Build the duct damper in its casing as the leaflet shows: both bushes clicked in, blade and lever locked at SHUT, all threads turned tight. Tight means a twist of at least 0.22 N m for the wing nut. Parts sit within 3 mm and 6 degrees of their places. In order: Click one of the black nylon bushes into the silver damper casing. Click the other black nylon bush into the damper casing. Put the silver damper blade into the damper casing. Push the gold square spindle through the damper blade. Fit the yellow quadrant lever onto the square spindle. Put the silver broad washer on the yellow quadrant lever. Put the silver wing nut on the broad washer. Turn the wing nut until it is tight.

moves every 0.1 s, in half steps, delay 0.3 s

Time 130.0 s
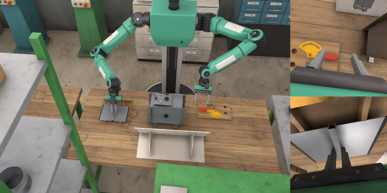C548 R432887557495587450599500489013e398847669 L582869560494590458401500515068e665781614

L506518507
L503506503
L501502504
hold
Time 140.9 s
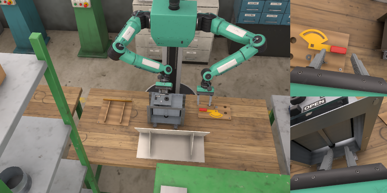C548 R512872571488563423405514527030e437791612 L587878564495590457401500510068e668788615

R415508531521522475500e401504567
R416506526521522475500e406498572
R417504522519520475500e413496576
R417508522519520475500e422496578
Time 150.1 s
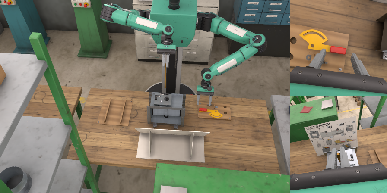C548 R519789564492558419401501511009e436737633 L587879564495590458401500510068e668788615

R501498487
R503498469500500502500
R504498448 L499498502
R508500437500502500500e527514475
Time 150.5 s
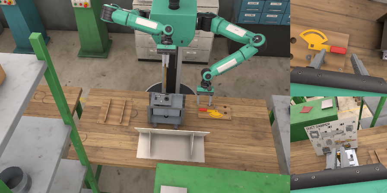C548 R519790563491558419401500511009e436738632 L587879564495590458401500510068e668788615

R507504443e525514478
R504510458e520516481
R501516477498500500500
R499520494
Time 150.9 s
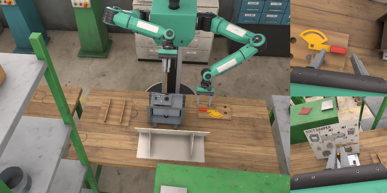C548 R521790550490559420401500512009e441740628 L587879564496590458401500510068e668788615

R497518505
R497514505
R497508503
R499504504
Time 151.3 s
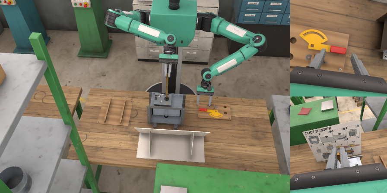C548 R521795547490558419401500512009e442743626 L587879564495590458401500510068e668788615

hold
hold
hold
hold
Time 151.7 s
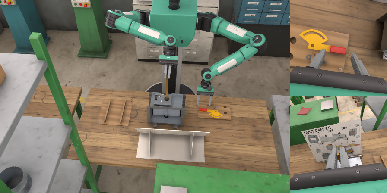C548 R521796547490558419401499512009e442743625 L587879564495590458401500510068e668788615

R495496505
R493496506
hold
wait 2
R499508504
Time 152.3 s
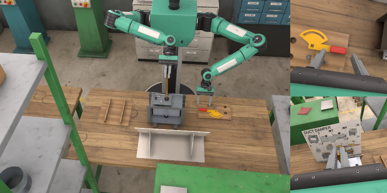C548 R521796547490558419401500512009e441743626 L587879564495590458401500510068e668788615

R499522504
R497534505
R497536503
R497528503
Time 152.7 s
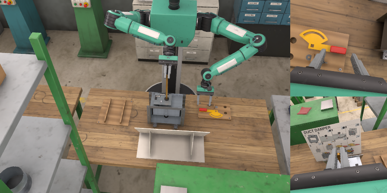C548 R521798547490558419401500512009e442744625 L587879564495590458401500510068e668788615

R497518505e504506493
R497508505
hold
hold
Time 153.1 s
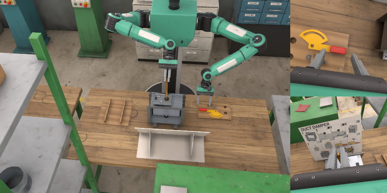C548 R521805547490558419401500512009e442747623 L587879564495590458401500510068e668788615

R499498504
R499500504
R497514505
R497532505
R497560503
R497578503e511536477
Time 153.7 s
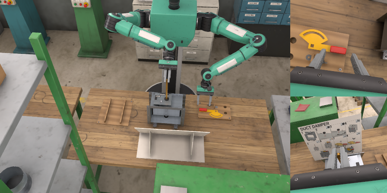C548 R521806547490558419401500512009e442748623 L587879564495590458401500510068e668788615

R497590503
R497596503
R495588505
R495574505e513542478
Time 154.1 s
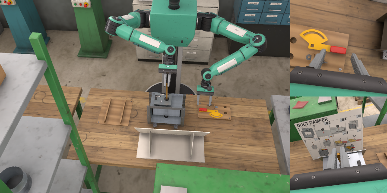C548 R521819547490558419401500512009e443755618 L587879564495590458401500510068e668788615

R496556507e513528485
R494540508
R494526508
R494518508
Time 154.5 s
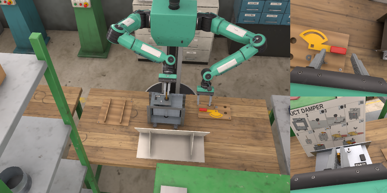C548 R521836547491558419401500512009e445764614 L587879564495590458401500510068e668787615

hold
R494510508
hold
hold
